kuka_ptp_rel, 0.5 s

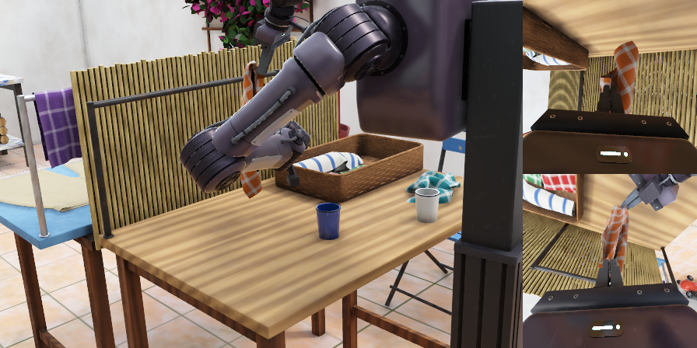R joints 135 25 -113 108 -74 10 157, 527 -94 394, 46 -6 -89, -20 97 -17, 2. L joints 45 32 -89 110 18 -46 53, 509 -74 166, 76 -48 -44, 54 84 1, 2. Torso joints 794. Camera -448 1068 583, 62 -72 -29, -77 -64 -5

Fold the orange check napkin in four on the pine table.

R: PTP_REL {A1 -0.05, A2 0.45, A3 -0.07, A4 0.57, A5 0.03, A6 -0.28, A7 0.10}
R: GRIP(3.4)
L: PTP_REL {A1 0.85, A2 4.31, A3 3.69, A4 2.29, A5 -11.25, A6 4.09, A7 4.60}
L: GRIP(0.0)
